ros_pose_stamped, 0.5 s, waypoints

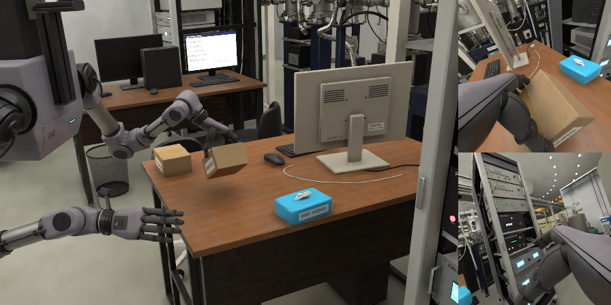R 409 -162 923, 81 45 -37, 59 -65 48, 96, tips 15 -12 123, 26 105 124, 5 106 125, -16 106 122, -40 102 103. L 474 350 905, 11 -30 -95, -90 -44 4, 96, tips 15 12 122, 27 -118 115, 5 -116 119, -17 -115 117, -41 -108 99. Base. Camera 696 -1085 1460, -13 93 -36, 99 11 -5
right_pose: {position: {x: 0.4089, y: -0.1616, z: 0.9227}, orientation: {x: 0.717, y: 0.417, z: 0.559, w: 0.008}}
right_gripper: {position: 0.0960}
right_thumb: {thumb_x: 0.0150, thumb_y: -0.0121, thumb_z: 0.1231}
right_index: {index_x: 0.0259, index_y: 0.1054, index_z: 0.1244}
right_middle: {middle_x: 0.0050, middle_y: 0.1063, middle_z: 0.1253}
right_ring: {ring_x: -0.0161, ring_y: 0.1062, ring_z: 0.1217}
right_little: {little_x: -0.0397, little_y: 0.1020, little_z: 0.1032}
left_pose: {position: {x: 0.4742, y: 0.3496, z: 0.9047}, orientation: {x: 0.840, y: -0.518, z: 0.127, w: 0.101}}
left_gripper: {position: 0.0960}
left_thumb: {thumb_x: 0.0152, thumb_y: 0.0116, thumb_z: 0.1216}
left_index: {index_x: 0.0273, index_y: -0.1177, index_z: 0.1154}
left_middle: {middle_x: 0.0050, middle_y: -0.1157, middle_z: 0.1194}
left_ring: {ring_x: -0.0170, ring_y: -0.1154, ring_z: 0.1166}
left_little: {little_x: -0.0411, little_y: -0.1082, little_z: 0.0991}
base: {forward: 0.0000, left: 0.0000, turn_left: 0.000}

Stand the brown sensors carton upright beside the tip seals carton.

right_pose: {position: {x: 0.4092, y: -0.1617, z: 0.9221}, orientation: {x: 0.717, y: 0.417, z: 0.559, w: 0.009}}
left_pose: {position: {x: 0.3936, y: 0.3504, z: 0.8847}, orientation: {x: 0.853, y: -0.520, z: -0.035, w: 0.008}}
left_thumb: {thumb_x: 0.0153, thumb_y: -0.0167, thumb_z: 0.1245}
left_index: {index_x: 0.0283, index_y: -0.1088, index_z: 0.1187}
left_middle: {middle_x: 0.0050, middle_y: -0.1046, middle_z: 0.1218}
left_ring: {ring_x: -0.0191, ring_y: -0.1104, ring_z: 0.1185}
left_little: {little_x: -0.0413, little_y: -0.1088, little_z: 0.0987}
base: {forward: -0.0002, left: 0.0005, turn_left: 0.000}
